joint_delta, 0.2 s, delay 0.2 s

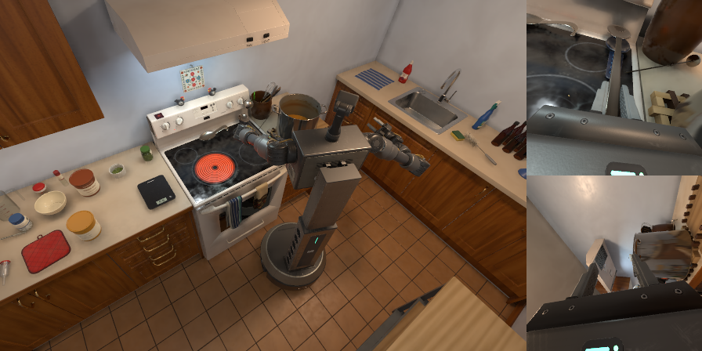R joints -38 61 21 94 15 59 -21, 419 -533 1174, 70 64 32, 28 16 -95, 60. L joints 68 21 -120 97 18 -96 -70, 616 185 961, 85 36 -39, 39 -92 0, 21. Torso joints 867. Base. Camera -791 603 2302, 60 -20 -78, -22 -97 7

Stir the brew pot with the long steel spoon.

R500500500500500500500500 L536475434506500466555479 B500500500
